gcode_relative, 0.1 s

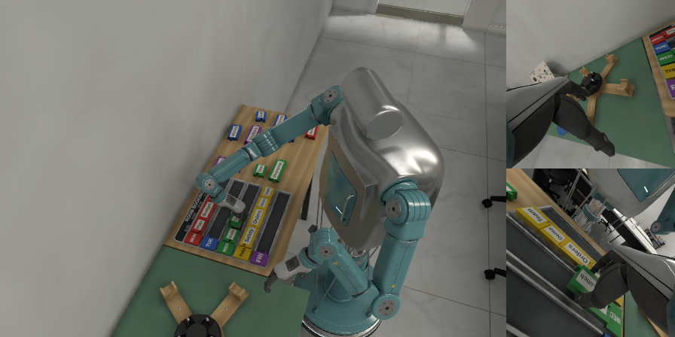R 459 -159 54, 0 0 -100, -81 58 0, 29, tips 16 17 124, 14 76 125, 7 45 63. L 402 238 227, 0 0 -100, -100 0 0, 96, tips 15 12 123, 21 -106 124, 4 -106 125. Base. Camera 655 804 1450, -18 -64 -75, -96 29 -2

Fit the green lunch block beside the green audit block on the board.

T1 G91 G1 X-0.1 Y0.0 Z-1.8 A0.0 B0.0 C0.8 S13.4
T1 M100 (thumb) -0.9 0.1 0.9
T1 M100 (index) 1.0 -0.1 0.7
